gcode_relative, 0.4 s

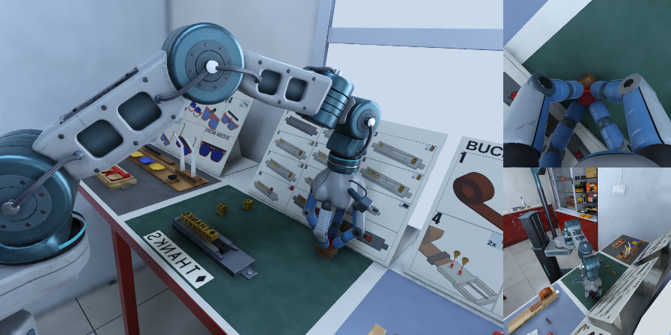R 386 -556 39, 0 0 -100, 60 80 0, 18, tips 0 -20 156, 19 0 157, 0 18 157, -18 0 157. Base. Camera -135 -365 401, 93 -3 -38, 0 -100 7

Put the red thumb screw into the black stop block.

G91 G1 X-0.3 Y1.0 Z10.4 A0.0 B0.0 C0.3 S3.4
M100 (thumb) 0.0 0.9 -0.3
M100 (index) -1.4 0.0 -0.2
M100 (middle) 0.0 -1.2 -0.3
